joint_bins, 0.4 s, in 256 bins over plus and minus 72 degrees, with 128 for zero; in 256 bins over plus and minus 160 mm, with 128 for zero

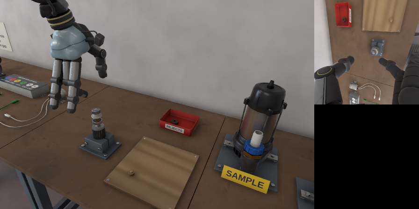R joints -68 12 -86 143 35 22 129, 494 -104 1015, 30 -8 -95, -95 -8 -30, 71, tips 0 -48 175, 30 122 159, 0 46 177, -30 125 157. Torso joints 488. Camera 83 -557 1274, 76 42 -50, 50 -87 3

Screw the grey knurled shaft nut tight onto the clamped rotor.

102 127 102 130 130 126 113 119 128 128 128 128 128 128 128 128 128 128 128 128 127
